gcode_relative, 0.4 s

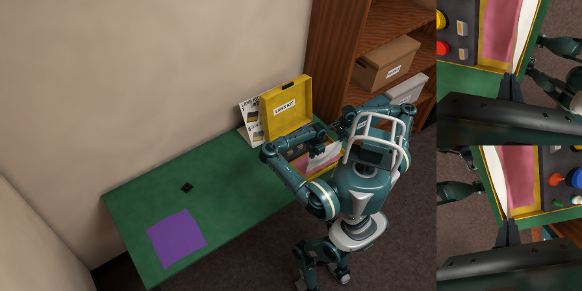R 355 -234 188, 0 0 -100, 100 0 0, 2. L 355 -34 179, 1 1 -100, -100 -1 -1, 2. Base. Camera -488 932 1764, 58 -28 -77, -51 -86 -7

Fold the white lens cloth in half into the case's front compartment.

T1 G91 G1 X-13.9 Y-0.5 Z-22.4 A0.0 B0.0 C0.0 S1.2
T2 G91 G1 X-14.5 Y-0.6 Z-22.0 A0.0 B0.0 C0.0 S2.1
